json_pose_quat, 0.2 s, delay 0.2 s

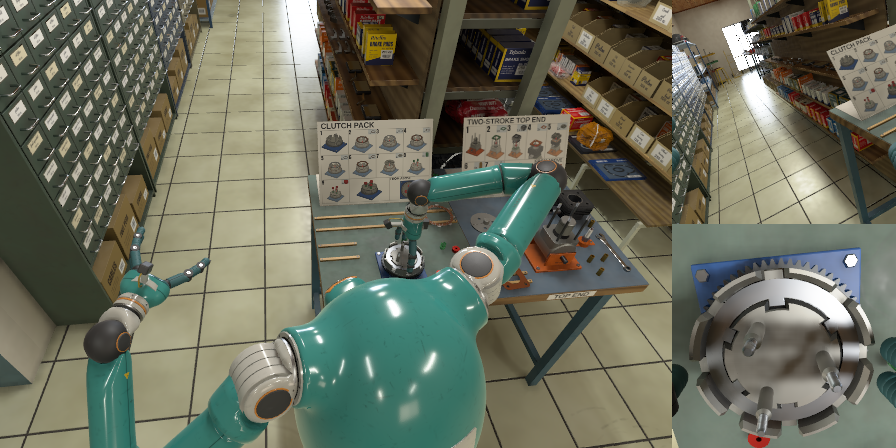R 332 -291 84, 1 2 -100, 94 -35 0, 119, tips 0 -69 145, 12 67 146, -12 67 146. L 360 334 337, 81 -58 -7, -56 -75 -36, 126, tips 0 75 145, 12 -74 147, -12 -74 147. Base. Camera -322 289 1011, 64 -33 -70, -43 -90 4
{"right": {"position": [0.332, -0.291, 0.084], "rotation": [0.005, -0.821, -0.571, -0.008], "gripper": 0.119, "thumb": [0.000, -0.069, 0.145], "index": [0.012, 0.067, 0.146], "middle": [-0.012, 0.067, 0.146]}, "left": {"position": [0.360, 0.334, 0.337], "rotation": [0.086, 0.645, -0.345, 0.676], "gripper": 0.126, "thumb": [0.000, 0.075, 0.145], "index": [0.012, -0.074, 0.147], "middle": [-0.012, -0.074, 0.147]}, "base": [0.000, 0.000, 0.000]}

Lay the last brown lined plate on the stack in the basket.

{"right": {"position": [0.335, -0.296, 0.105], "rotation": [0.003, -0.822, -0.569, -0.009], "gripper": 0.122, "thumb": [0.000, -0.070, 0.145], "index": [0.012, 0.070, 0.146], "middle": [-0.012, 0.070, 0.146]}, "left": {"position": [0.360, 0.335, 0.337]}}
